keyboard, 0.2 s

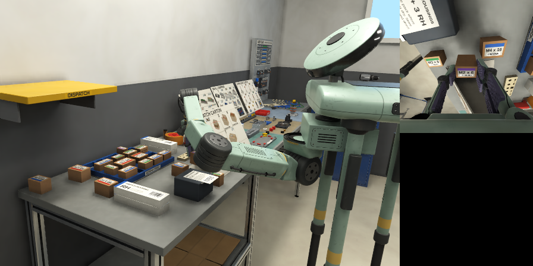R 0 431 1274, 13 98 16, -76 0 64, 41. Base. Camera 553, 1 26 97, 100 -4 0

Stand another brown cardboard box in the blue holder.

> a17 r11 w1 e7 x9
